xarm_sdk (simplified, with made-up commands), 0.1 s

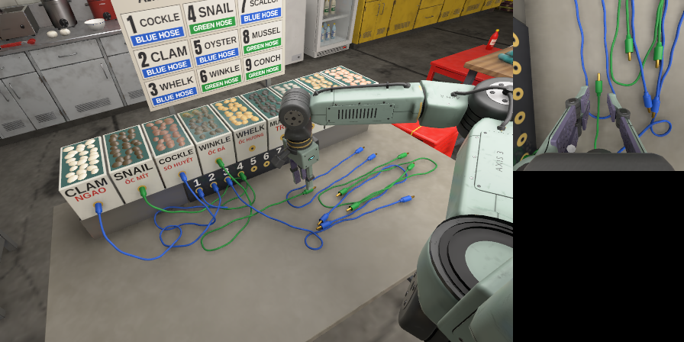R 663 -92 61, 1 -18 -98, -100 -4 0, 29. Base. Camera 213 267 608, 68 -31 -67, -47 -88 -6
arm.set_servo_cartesian([662.7, -91.8, 61.5, -179.9, -10.2, -88.0])
arm.set_gripper_position(208)
base.move(0.0, 0.0, 0.0)

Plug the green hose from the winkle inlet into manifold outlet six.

arm.set_servo_cartesian([662.2, -91.0, 40.5, -179.9, -10.1, -88.0])
arm.set_gripper_position(159)
